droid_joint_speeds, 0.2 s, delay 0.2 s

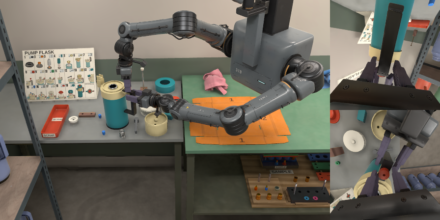R joints 122 -16 117 98 69 28 -137, 486 -418 991, 0 0 -100, 55 84 0, 36. L joints 65 -13 -99 67 12 -12 69, 480 -401 952, 37 -93 -8, 93 37 0, 44. Torso joints 336. Base. Camera 1207 895 1876, -48 -67 -57, -80 60 -3

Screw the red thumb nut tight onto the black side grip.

[-0.01, -0.01, -0.02, 0.01, 0.02, -0.01, -0.12, 0.61, -0.01, -0.02, 0.00, -0.03, 0.00, 0.01, 0.00, 0.54, 0.000, 0.000, 0.000, 0.00]
